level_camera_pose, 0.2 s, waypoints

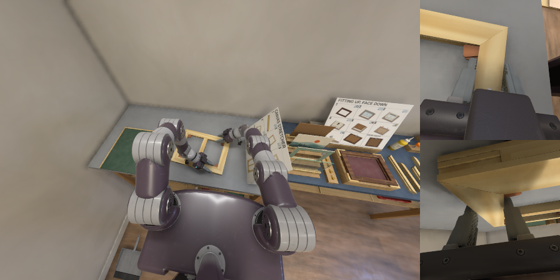R 67 856 587, -67 71 21, -29 1 -96, 40. L 3 858 356, 68 70 -21, -29 -1 -96, 40. Base. Camera 880, 0 83 56, 100 0 0
R517714397433571521471501404040 L501714339568570479471499404040 B500500500

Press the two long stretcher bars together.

R516714395433571521472501404000 L501714341569570480473500404030 B500501500
